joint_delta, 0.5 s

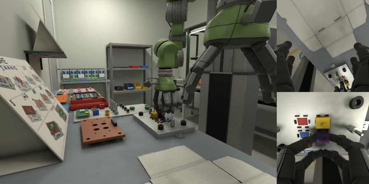R joints -47 -28 61 67 137 124 -87, 320 56 44, 0 0 -100, 0 -100 0, 19, tips 18 -17 146, 18 18 146, -18 5 141, -18 -5 141. L joints 32 -26 83 58 118 151 -128, 403 398 174, 0 0 -100, 83 -56 0, 126, tips 18 74 147, 18 -74 147, -18 -74 147, -18 74 147. Torso joints 763. Base. Camera 661 585 228, -38 -91 -16, -92 39 -1

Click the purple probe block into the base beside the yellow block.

R502503493499504494507485t500527486i500460476m500475484r500525485 L499502500498499501500500 B500500500
